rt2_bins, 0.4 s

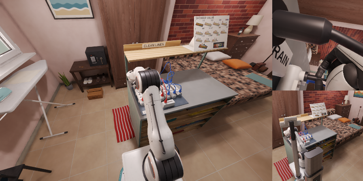R 755 -263 965, -25 -85 -46, 93 -34 13, 0, tips 21 55 152, 27 76 155, 9 64 89, -14 61 80, -32 59 72. Base. Head -15 43. Camera 19 136 1542, 71 -19 -68, -26 -97 0

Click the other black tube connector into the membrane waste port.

0 129 128 142 128 128 128 255 128 128 128 128 128 128 128 128 128 128 128 128 128 128 128 128 128 128 128 128
